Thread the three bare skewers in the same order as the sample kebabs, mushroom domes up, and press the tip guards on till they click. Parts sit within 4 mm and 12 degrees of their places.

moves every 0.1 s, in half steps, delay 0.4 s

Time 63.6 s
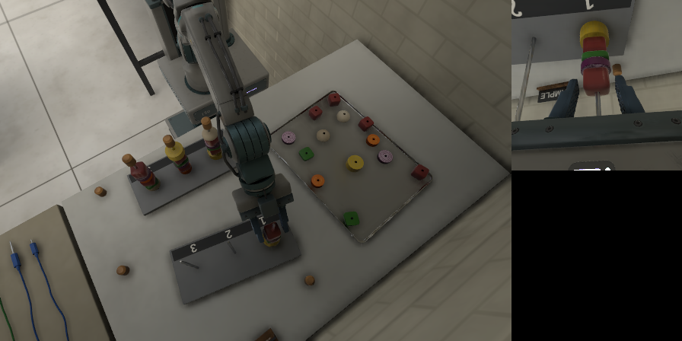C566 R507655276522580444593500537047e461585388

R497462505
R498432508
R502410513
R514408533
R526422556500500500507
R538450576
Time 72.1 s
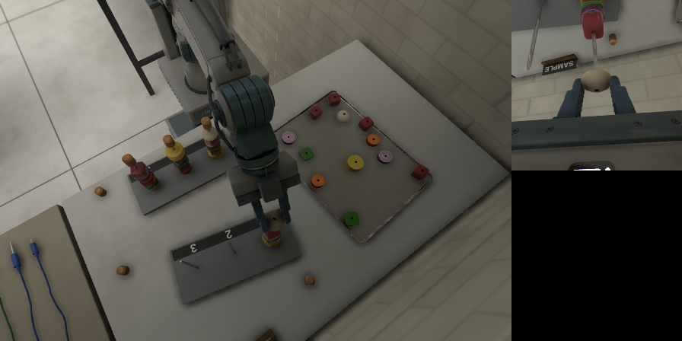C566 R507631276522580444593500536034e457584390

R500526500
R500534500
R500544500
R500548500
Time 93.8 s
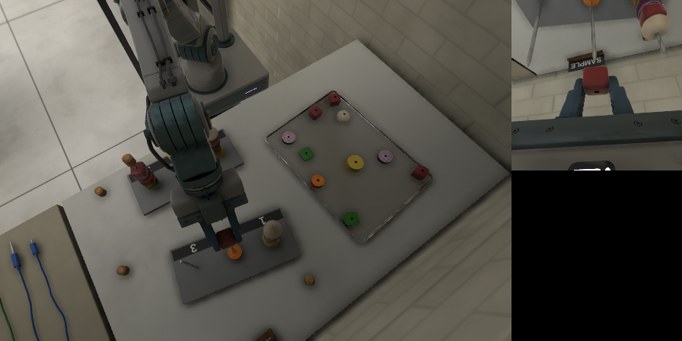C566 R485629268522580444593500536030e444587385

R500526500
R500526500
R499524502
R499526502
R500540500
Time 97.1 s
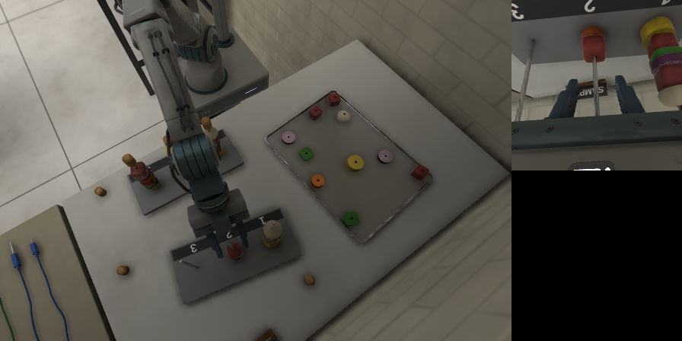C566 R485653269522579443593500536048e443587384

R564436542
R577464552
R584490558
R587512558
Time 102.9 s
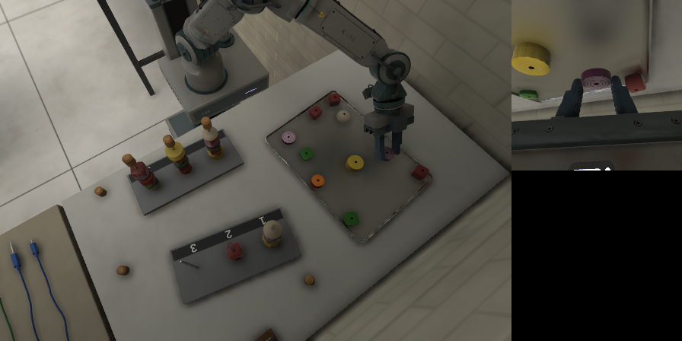C566 R585667330522579443593500536037e496593396

R423454453
R423456453
R423458450
R423460450
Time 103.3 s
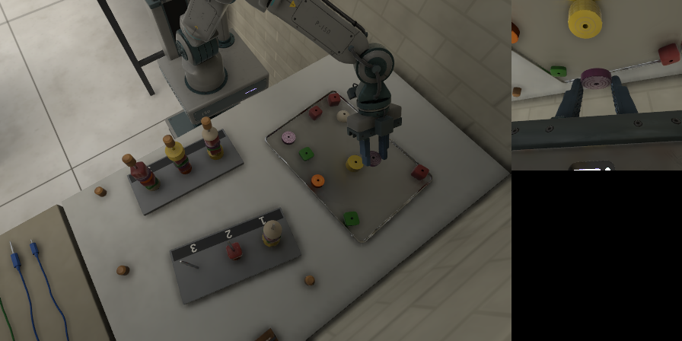C566 R569656320522579443593500536037e483587396

R421460449
R420462451
R420464451
R420468451
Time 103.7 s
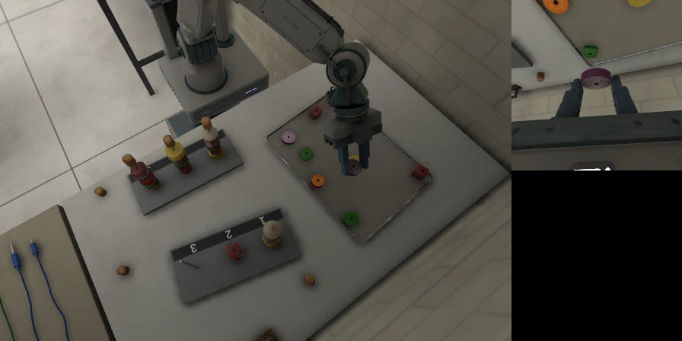C566 R552646310522579444593500536037e473583397

R421470449e463500489
R419470448
R417472447
R419474448
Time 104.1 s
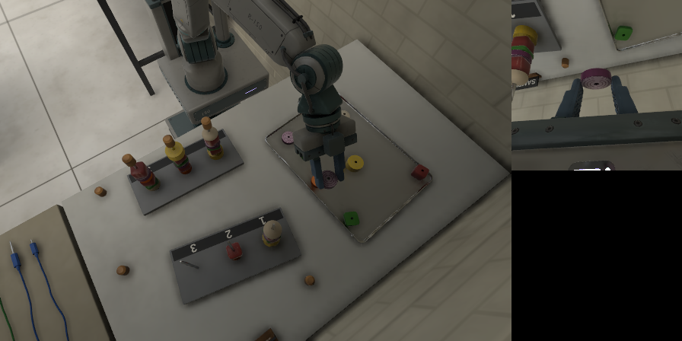C566 R535638299522579444593500537037e464581398

R417480447
R416486446
R416488446
R417492447
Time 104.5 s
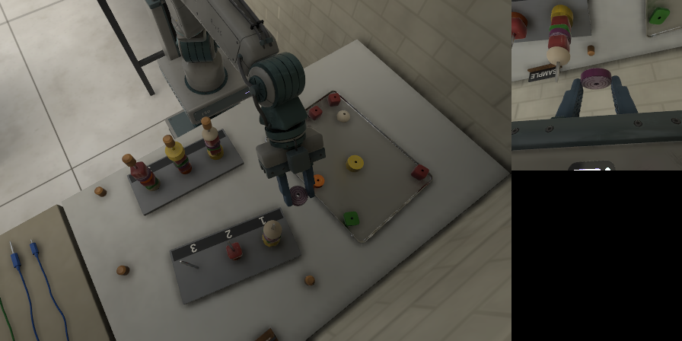C566 R517632288522579444593500537037e456581396

R419500448
R430504457
R450506470
R473506483
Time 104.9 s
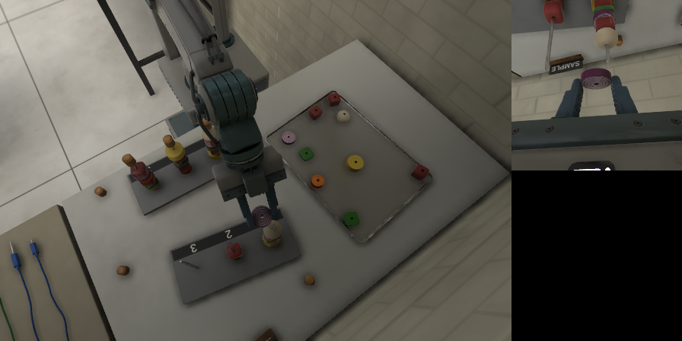C566 R501629278522580444593500537037e450583391

hold
hold
hold
R501512498e494502494
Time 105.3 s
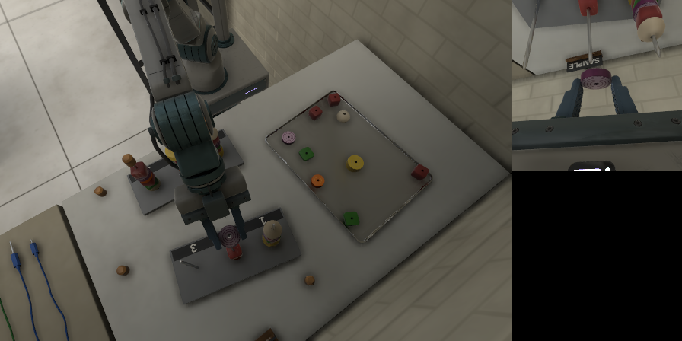C566 R485630269522580444593500537037e445586386

R499522497
R499526497
R500524500
R500522500
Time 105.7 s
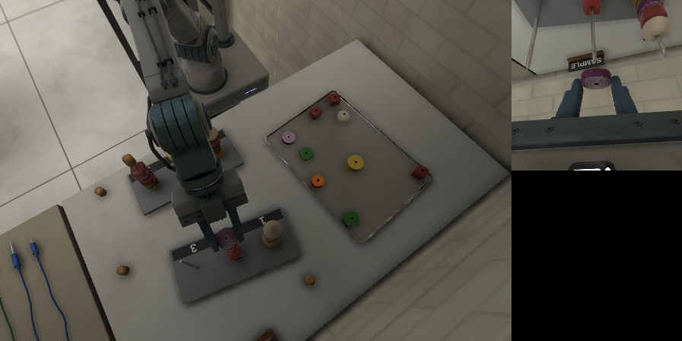C566 R485630268522579443593500536037e444586385

R500522500
R500536500
R500552500
R500570500
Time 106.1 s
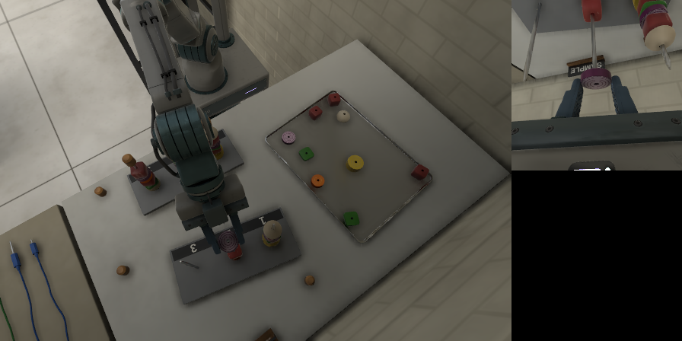C566 R485635268522579443593500536037e443587385

R502578501
R500578500
R500570500
R500552500
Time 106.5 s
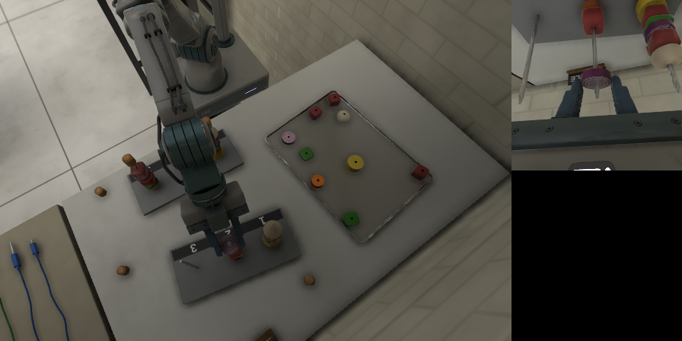C566 R485645267522579443593500536037e443587384

R500532500502500501520
R499514502
R502504501500500500500
R500500500
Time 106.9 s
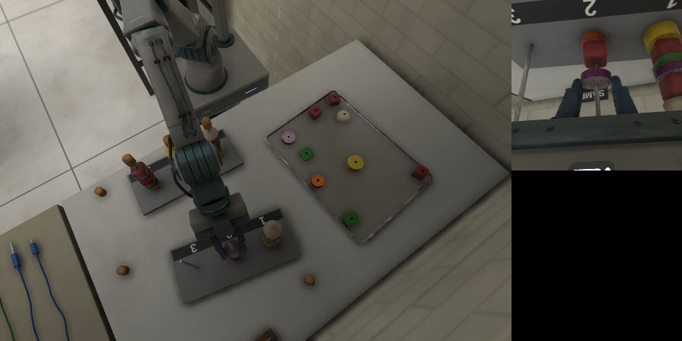C566 R485661267522579444593500536037e443589381

R500500500
hold
hold
R499482502
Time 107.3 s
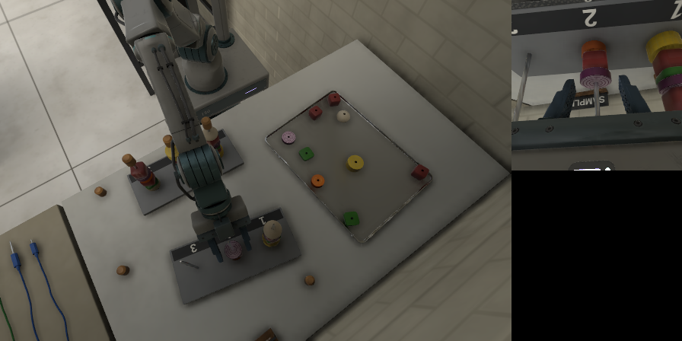C566 R485663267522580444593500536057e443590380

R498460503
R497432505
R498410508
R500396509e496484523
R505394512500500500493e499486522
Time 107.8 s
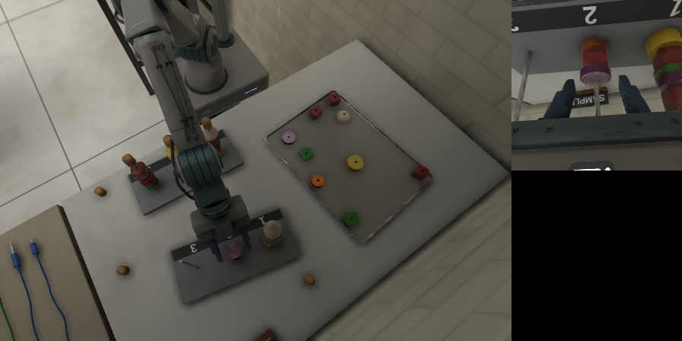C566 R485661268522580444593500536057e443590380

R517408528500498500500e506482531
R533424548
R546456569500496500500
R553494582
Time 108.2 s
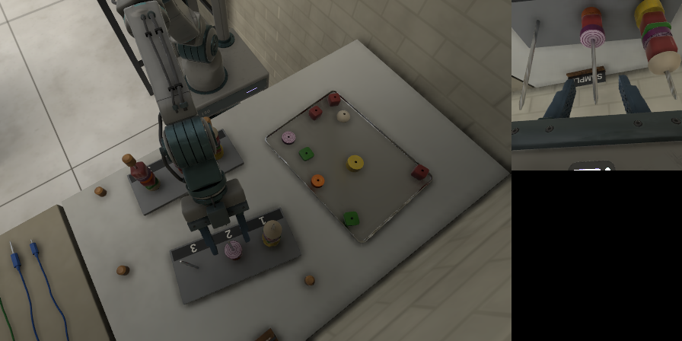C566 R485641269522580444593500536057e443586385

R555522586500496500500
R556536584500494500500
R553546582502494501500
R552550579502494501500
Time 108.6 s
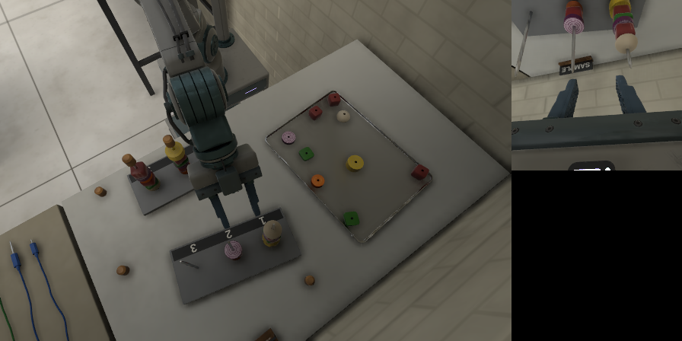C566 R492628281523579444592500538050e445581394

R552552579500494500500
R550554578
R549554577500496500500
R550554576502494501500
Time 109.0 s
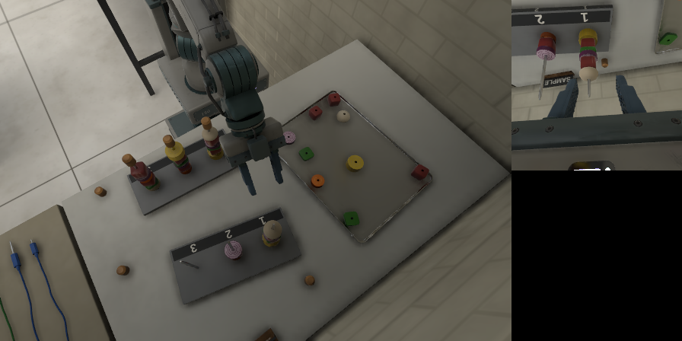C566 R504636299525580445591500542050e449576408

R551552577502494501500
R553550578501496498500
R552544579501496498500
R549538577500496500500
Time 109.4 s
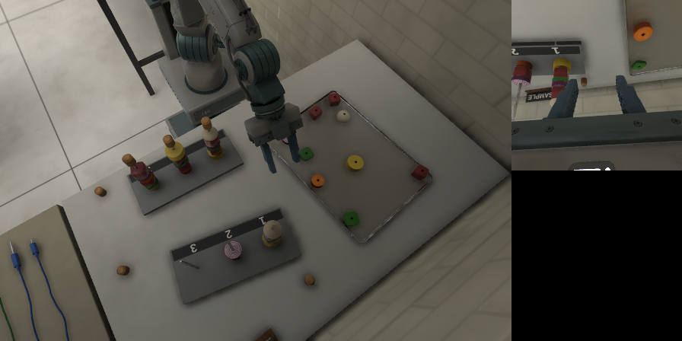C566 R516648316527579445589501545050e453573417

R539526561
R528514541
R513506518
hold
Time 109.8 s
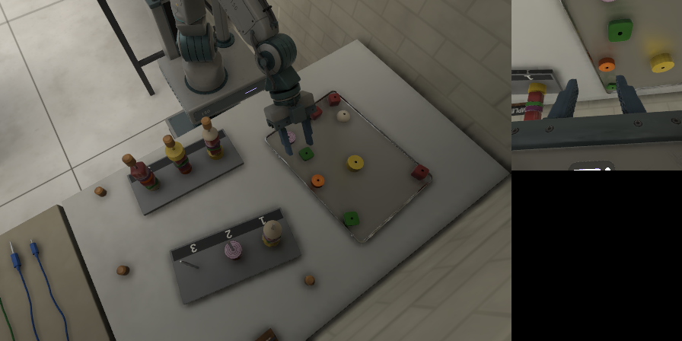C566 R527658333529580447588500548050e456573422

hold
hold
hold
hold
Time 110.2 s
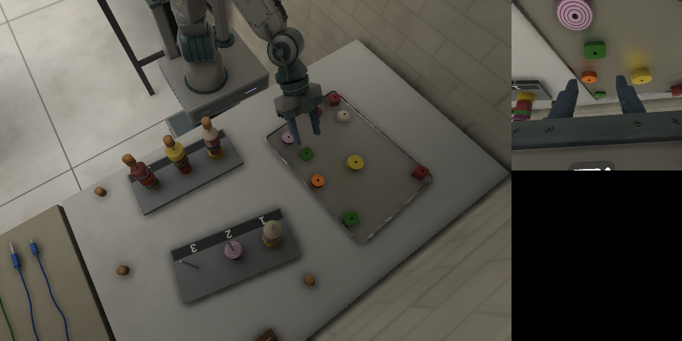C566 R532661340529579447587500548050e457572424

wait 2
R507512488
R512528479
R512552475
R511566481
R506560490
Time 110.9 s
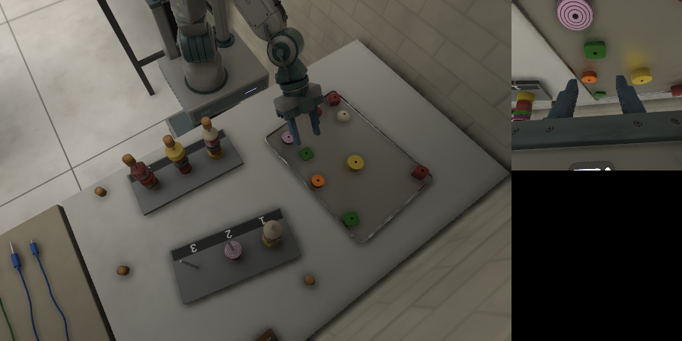C566 R532661340529580447587500549050e457572424

R503542499
R499520502
hold
hold
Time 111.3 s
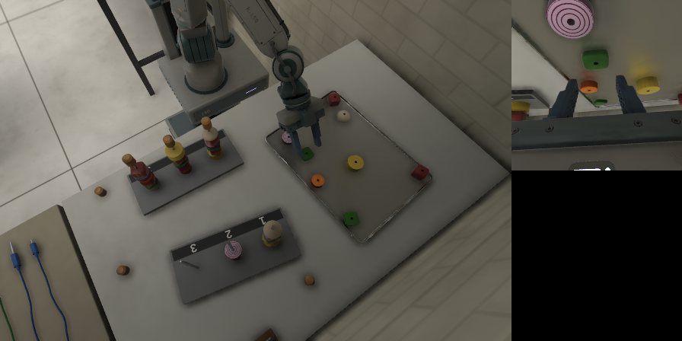C566 R534671335529580447588500548050e461575413

R500498500500500500488
hold
hold
hold
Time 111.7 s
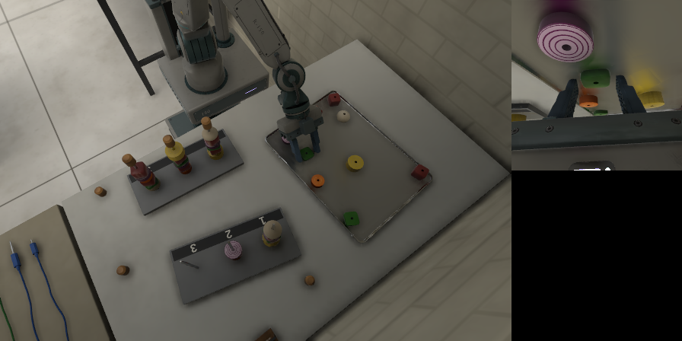C566 R535677335529580447587500549050e463576410

hold
hold
R500500500500500500497
R500500500500500500496
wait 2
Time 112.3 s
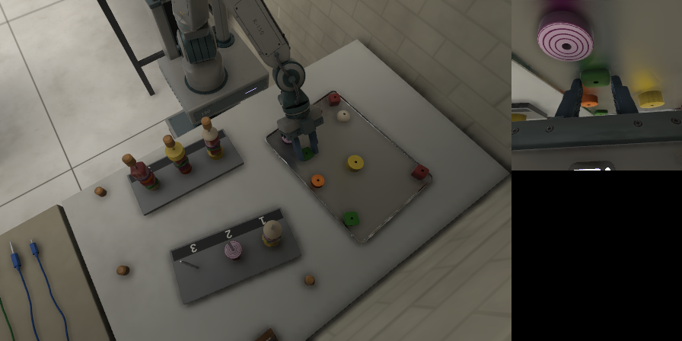C566 R535677335529580447587500549038e463576410

R498490499
R498474499500500500497
R491454491500500500496
R476436469500500500509
R462428449500502500500
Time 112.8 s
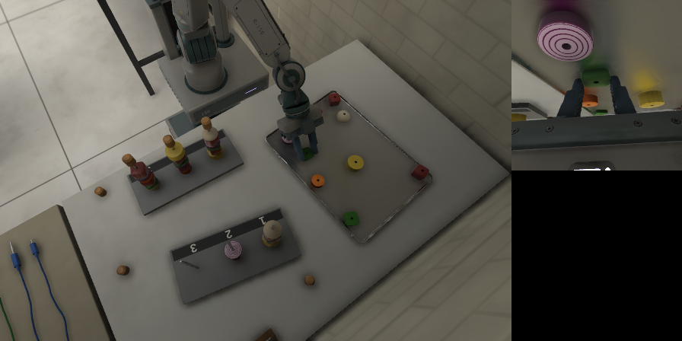C566 R535677335529580447587500549034e463576410

R455432436500502500497e468498500
R451438432500502500509
R447442427500504500500
R447442427500506500500
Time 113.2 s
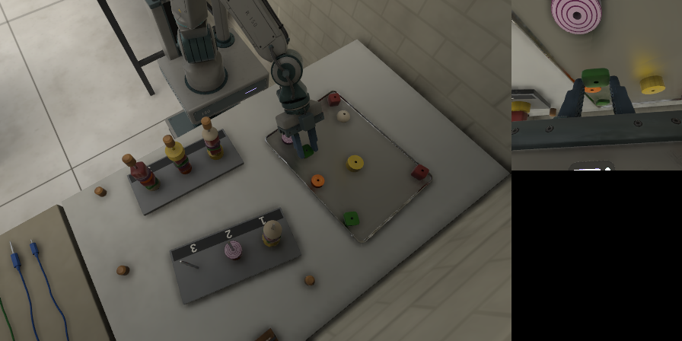C566 R532668332529579447588500548033e459574414

R446446424500506500500
R444448423500506500500
R443450422500506500500
R443454422500506500500
